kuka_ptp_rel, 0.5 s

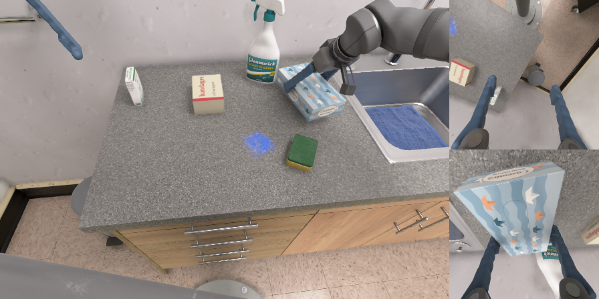R joints 103 34 -112 84 -104 57 -171, 709 -145 80, 44 24 -87, -48 88 0, 115. L joints 151 68 -122 112 -112 136 -155, 384 382 300, 0 0 -100, -56 83 0, 124. Camera 93 12 509, 60 9 -80, 16 -99 0

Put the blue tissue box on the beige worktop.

R: PTP_REL {A1 5.10, A2 2.29, A3 -1.08, A4 12.33, A5 -5.99, A6 2.97, A7 12.35}
R: GRIP(111.0)
